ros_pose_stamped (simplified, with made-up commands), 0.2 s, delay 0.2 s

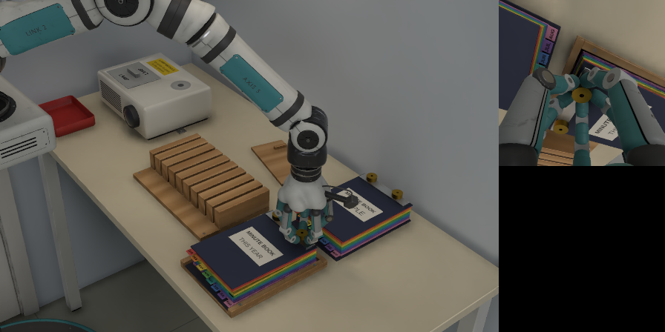R 500 -467 822, 0 0 -100, -84 55 0, 21, tips 0 -19 146, 15 -11 145, 11 14 145, -11 15 145, -17 -5 145. Base. Camera -312 -1234 1756, 54 62 -57, 76 -65 1
pose: {position: {x: 0.5002, y: -0.4667, z: 0.8217}, orientation: {x: 0.476, y: -0.879, z: 0.001, w: 0.002}}
gripper: {position: 0.0207}
thumb: {thumb_x: 0.0000, thumb_y: -0.0187, thumb_z: 0.1455}
index: {index_x: 0.0150, index_y: -0.0106, index_z: 0.1453}
middle: {middle_x: 0.0108, middle_y: 0.0142, middle_z: 0.1453}
ring: {ring_x: -0.0108, ring_y: 0.0150, ring_z: 0.1454}
little: {little_x: -0.0173, little_y: -0.0051, little_z: 0.1454}
base: {forward: 0.0000, left: 0.0000, turn_left: 0.000}

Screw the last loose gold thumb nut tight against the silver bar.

pose: {position: {x: 0.5002, y: -0.4668, z: 0.8233}, orientation: {x: 0.640, y: -0.769, z: 0.001, w: 0.002}}
gripper: {position: 0.0247}
thumb: {thumb_x: 0.0000, thumb_y: -0.0209, thumb_z: 0.1446}
index: {index_x: 0.0179, index_y: -0.0108, index_z: 0.1445}
middle: {middle_x: 0.0129, middle_y: 0.0163, middle_z: 0.1444}
ring: {ring_x: -0.0120, ring_y: 0.0173, ring_z: 0.1446}
little: {little_x: -0.0194, little_y: -0.0057, little_z: 0.1443}
base: {forward: -0.0001, left: 0.0001, turn_left: 0.000}
